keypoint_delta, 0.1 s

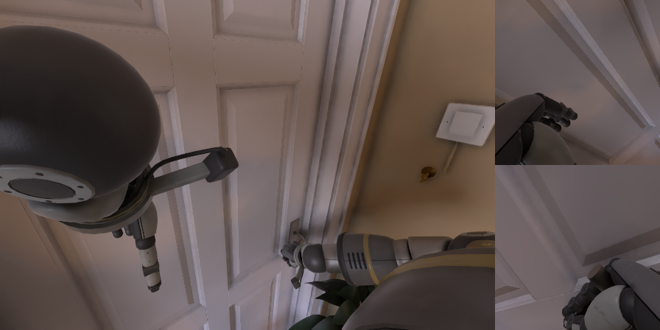R 153 614 504, 21 94 25, -59 -8 80, 0, tips 12 34 104, 18 41 105, 3 40 105, -10 41 102, -23 55 92. L -125 198 182, 0 100 0, 57 0 -82, 81, tips 13 10 103, 18 -89 104, 3 -90 105, -11 -90 102, -24 -88 86. Camera 1440, 0 42 91, 100 0 0

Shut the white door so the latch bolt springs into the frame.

R511488501465511479465510479t500503499i500500500m500498500r500497500l500499500 L501500499500499500500499500
